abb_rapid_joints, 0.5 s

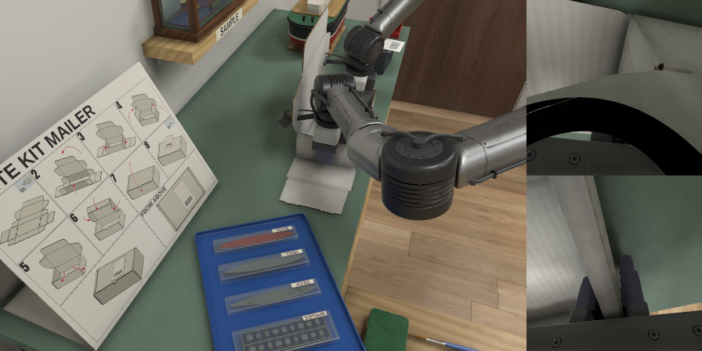R joints 102 -7 -122 75 105 -66 60, 533 89 826, 8 -10 -99, 27 -96 12, 15. L joints 78 62 -90 109 81 -82 63, 479 335 820, 0 0 -100, 27 -96 0, 3. Torso joints 385. Base. Camera 158 1059 1451, 42 -62 -66, -82 -57 0
T_ROB_R: MoveAbsJ [101.6,-6.7,-122.3,75.3,105.4,-66.2,60.2], vmax, fine, tool0;
T_ROB_R: g_MoveTo 14.7;
T_ROB_L: MoveAbsJ [78.1,62.3,-89.8,109.3,81.2,-82.0,63.1], vmax, fine, tool0;
T_ROB_L: g_MoveTo 2.7;
Set_torso [385.1];
Set_base [0.0,0.0,0.0];

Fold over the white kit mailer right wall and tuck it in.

T_ROB_R: MoveAbsJ [100.4,-3.3,-119.6,77.4,105.6,-62.2,59.4], vmax, fine, tool0;
T_ROB_R: g_MoveTo 7.8;
T_ROB_L: MoveAbsJ [79.8,62.9,-88.5,110.1,83.1,-84.4,62.7], vmax, fine, tool0;
T_ROB_L: g_MoveTo 55.9;
